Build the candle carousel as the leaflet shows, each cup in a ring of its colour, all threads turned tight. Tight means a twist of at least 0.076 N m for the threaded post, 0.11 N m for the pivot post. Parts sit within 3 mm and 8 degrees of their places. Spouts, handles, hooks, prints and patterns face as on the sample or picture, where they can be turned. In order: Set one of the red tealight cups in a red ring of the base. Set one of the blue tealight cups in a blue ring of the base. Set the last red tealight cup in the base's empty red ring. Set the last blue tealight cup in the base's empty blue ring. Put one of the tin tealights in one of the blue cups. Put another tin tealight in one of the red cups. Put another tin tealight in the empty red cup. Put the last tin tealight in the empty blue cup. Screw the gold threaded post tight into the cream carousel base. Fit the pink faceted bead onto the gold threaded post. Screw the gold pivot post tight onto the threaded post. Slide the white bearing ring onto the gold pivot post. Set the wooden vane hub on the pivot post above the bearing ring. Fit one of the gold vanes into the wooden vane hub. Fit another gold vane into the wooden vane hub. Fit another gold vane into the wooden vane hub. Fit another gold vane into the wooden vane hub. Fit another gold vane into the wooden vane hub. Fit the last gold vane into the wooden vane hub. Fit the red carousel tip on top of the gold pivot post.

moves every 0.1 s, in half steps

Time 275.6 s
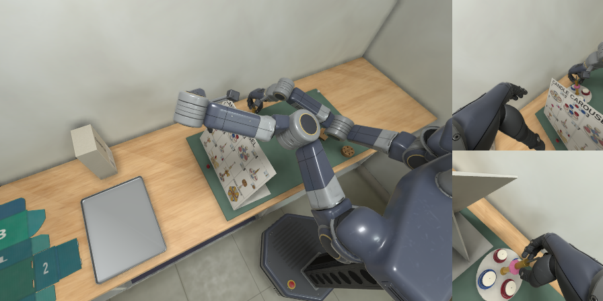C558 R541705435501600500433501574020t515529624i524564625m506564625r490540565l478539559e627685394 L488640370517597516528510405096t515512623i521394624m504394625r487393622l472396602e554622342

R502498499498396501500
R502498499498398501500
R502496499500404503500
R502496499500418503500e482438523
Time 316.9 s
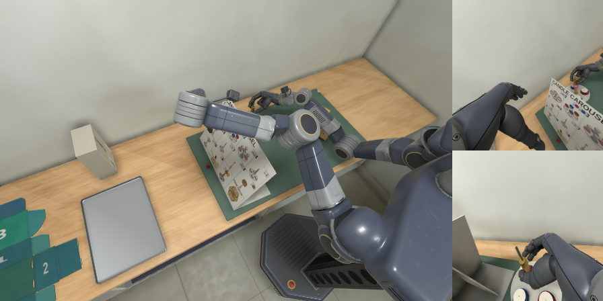C558 R540708438431565467457500590024t515527624i524566625m506566625r490540563l479538558e643706384 L488640370517597516528510405096t515512623i521394624m504394625r487393622l472396602e554622342

Rr500500502
Rr500500502
R502498496t500504500i500495500m500496500r500500503l500501501
R504498492r500500502l500501501
R506498491t500504500i500495500m500496500
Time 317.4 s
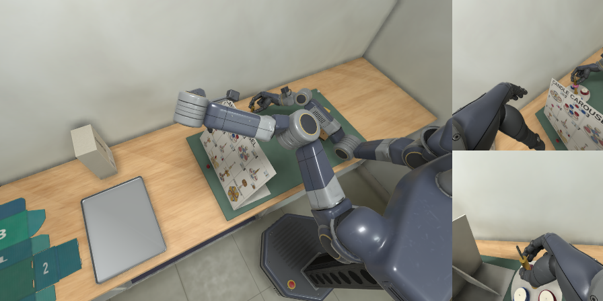C558 R541708437431564467457500590017t515530624i524562625m506563625r490540566l479539559e643706383 L488640370517597515528510405096t515512623i521394624m504394625r487393622l472396602e554622342

R505500494t500504500i500495500m500496500
Rt500504500i500497500m500496500
Rt500504500i500500499m500501500
Rt500504500
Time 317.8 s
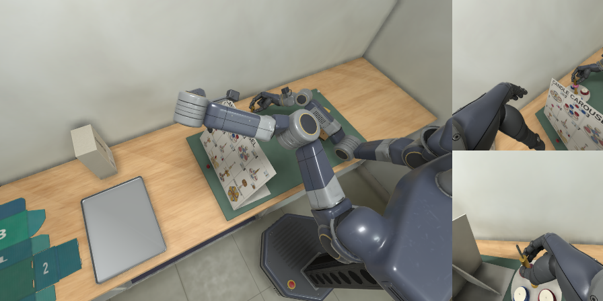C558 R541708437431564467457500590013t515534624i524562626m506563625r490540566l478539559e643707383 L488640370517597515528510405096t515512623i521394624m504394625r487393622l472396602e554622342

Rt501511496i498491497m500493497r500500499
Rt503525490i497483495m499485494r500500497l500500497
Rt505536480i496476491m499478489l501500497
Rr500500497
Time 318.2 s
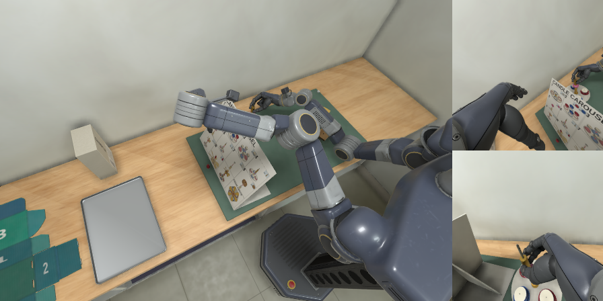C558 R541708437431564467457500590007t514536624i527558625m502560624r490540563l479539557e643707383 L488640370517597515528510405096t515512623i521394624m504394625r487393622l472396602e554622342

R502498496500506500500t505537480m501481491r500500497l501501498
R505500496499520498500t507536480m505481490l501501498
R505500494500532500500r500500497l500500498
R504500495500538500500m505480489r500500497l500500498
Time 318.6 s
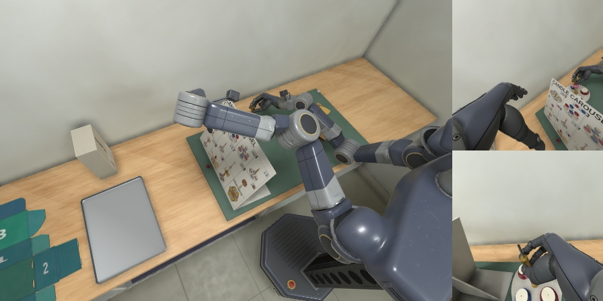C558 R541708436427565480473499596006t513537623i529557625m499560625r490540560l479540554e643709379 L488640370517597516528510405096t515512623i521394624m504394625r487393622l472396602e554622342

R504500495498534501500i491480491m506479489l500500498
R503500498498518501500i490480490r500501497l500501498
Rt509533482i493477489m505477487l500501498
hold
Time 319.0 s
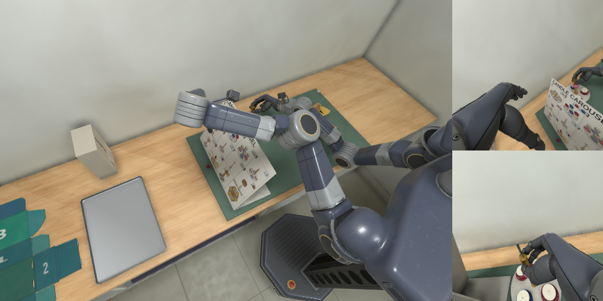C558 R541708436425565488484500599007t514538623i526559626m505561625r490541557l479541552e642710376 L488640370517597516528510405096t515512623i521394624m504394625r487393622l472396602e554622342

Ri491476488m501479488r499501499l500501499
R500498497501506502500m499480489
R501498494501522502500t507535481i496476488m498481490r499501499
R498496491501534502500m495482491r500502499
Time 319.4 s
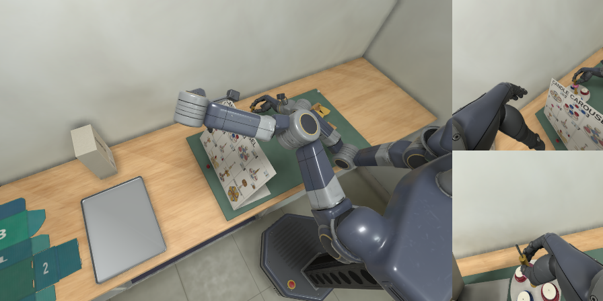C558 R541708436424565496495500600008t514536623i524560626m511560625r490542556l478542551e642711374 L488640370517597515528510405096t515512623i521394624m504394625r487393622l472396602e554622342

R497496492501538502500
R497498492500540500500
R500502493500540500500
R499502496501534502500t512534482m499479489
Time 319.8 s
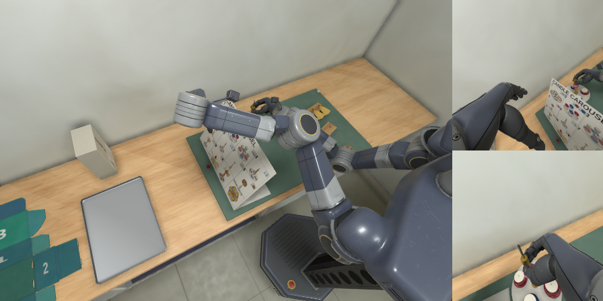C558 R540707436426565518523500597008t509539622i521561626m506562626r490543556l478542551e636711370 L488640370517597516528510405096t515512623i521394624m504394625r487393622l472396602e554622342

hold
R503502500500506500500
hold
R500500500
Rt508521492i499484494m497486494
R500498500t501504499i500497499m499497499
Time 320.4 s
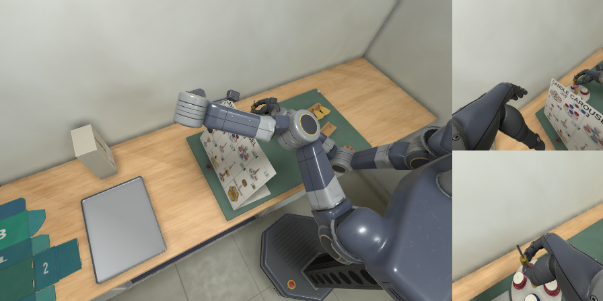C558 R541708436427565521528500596008t511538622i522561626m510562626r490543556l478542551e635710369 L488640370517597516528510405096t515512623i521394624m504394625r487393622l472396602e554622342

Rt500499500i500501500m500501500
Rt500498500i499503500m501502500
Rt501497500i499503500m501503500
Rt502494500i499506499m500505499r500499501l500499501
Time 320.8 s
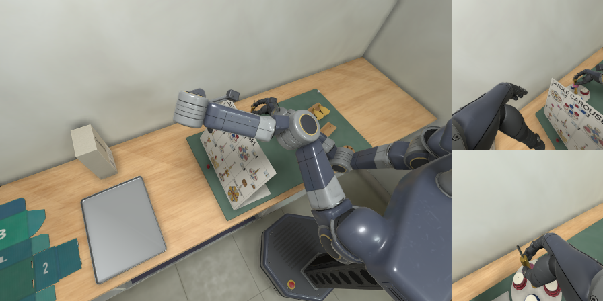C558 R541707436427565521528500596013t510535622i522563626m510564626r490543556l478542551e635710369 L488640370517597515528510405096t515512623i521394624m504394625r487393622l472396602e554622342

R502490499t504487501i501510499m499508499r500500503l500500503
R502472499i501508499r500499504l500499503
R502456499t503492501i502505500m498503500r500497505l501498506
R502448499r500498506e484482519
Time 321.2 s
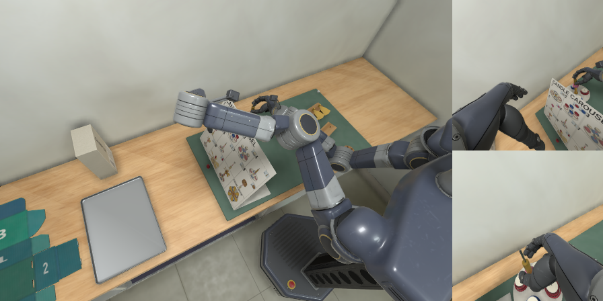C558 R540702436427565521528500596034t514522623i523572625m508572625r490542560l478540555e633709370 L488640370517597516528510405096t515512623i521394624m504394625r487393622l472396602e554622342

R502442499t501499501i501500500m498500500r500500504l500500503e481478522
R502440499r500500503l500500502e479478518
R503444498r500500502
R503452498
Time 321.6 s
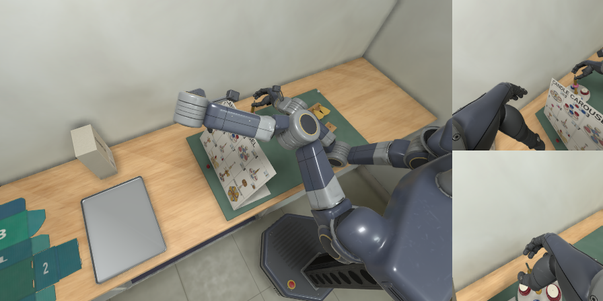C558 R540690436427565521528500596035t515521624i523572625m506572625r490541565l478539559e629705374 L488640370517597516528510405096t515512623i521394624m504394625r487393622l472396602e554622342

R502464499
R502482499
hold
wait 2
Rt501498500i500504501m500497499
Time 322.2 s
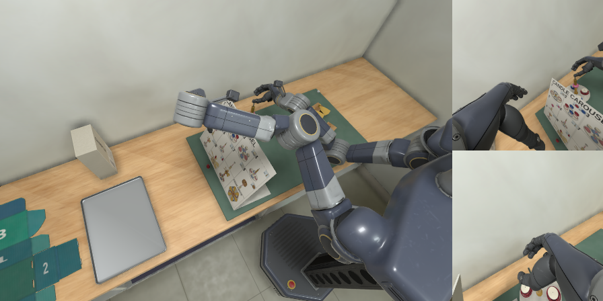C558 R540685436427565521528500596035t515521624i524572625m506572625r490541565l478539559e627703375 L488640370517597516528510405096t515512623i521394624m504394625r487393622l472396602e554622342

Rt500489501i498514502m499485490
Rt500477501i496525501m499475474
Rt500472499i493525498m500477461
Rt500477497i494519496m501487465
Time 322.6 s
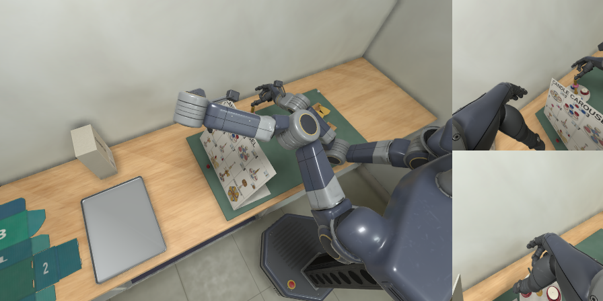C558 R540685436427565521528500596060t515497625i518599626m506545592r490541565l478539559e627703375 L488640370517597516528510405096t515512623i521394624m504394625r487393622l472396602e554622342

Ri496510497m501496479
Rm500498492
Rm500500494
hold
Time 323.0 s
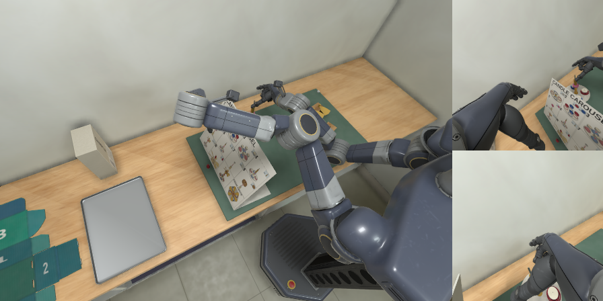C558 R540685436427565521528500596071t515488623i516606624m506543576r490541565l478539559e627703375 L488640370517597516528510405096t515512623i521394624m504394625r487393622l472396602e554622342

hold
hold
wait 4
R512498506499500498500t500512502i499488502
R524498515499498496500t500516500i499483499
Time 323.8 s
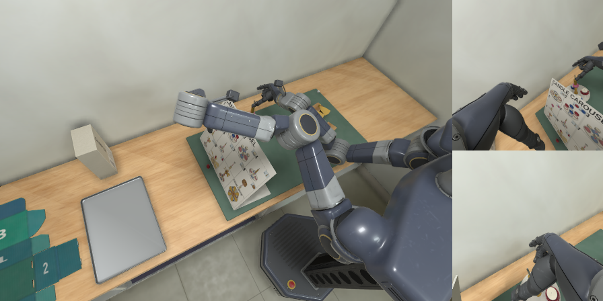C558 R542685437427565521527500596062t515494624i515599625m506544574r490541565l478539559e627703375 L488640370517597516528510405096t515512623i521394624m504394625r487393622l472396602e554622342

R542502526499496488500t501516497i500484497
R560508537498496484500t500512491i500488488
R572514546496494478500t501512484i501488484
R577522550495492474500t501510486i501490487
